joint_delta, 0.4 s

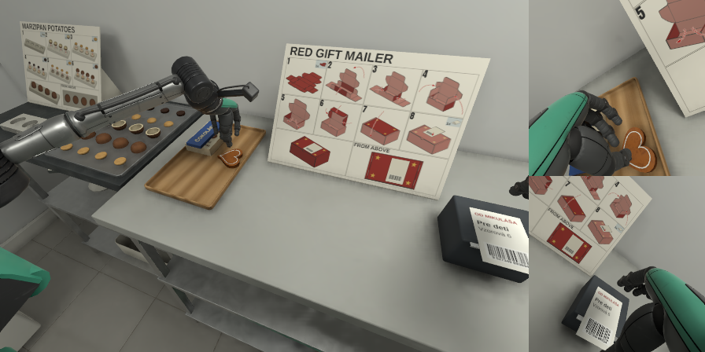R joints 64 78 -49 142 53 -78 62, 428 -217 1042, 15 0 -99, 99 0 15, 96, tips 15 -12 123, 21 106 124, 4 106 125, -13 107 122, -28 103 103. L joints 71 63 -64 98 53 -68 47, 585 325 958, 0 0 -100, -98 -19 0, 22, tips 15 -27 124, 21 -77 126, 4 -50 125, -12 -51 122, -28 -53 109. Torso joints 266. Base. Head 22 38. Camera 124 32 1325, 66 29 -69, 37 -93 -4

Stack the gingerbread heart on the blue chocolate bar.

Rt500500500i500499500m500499500r500500500l500501499 L489500497497493512503522t500511500i500499500m500472501r500474500l500474500 B500500500 E500500
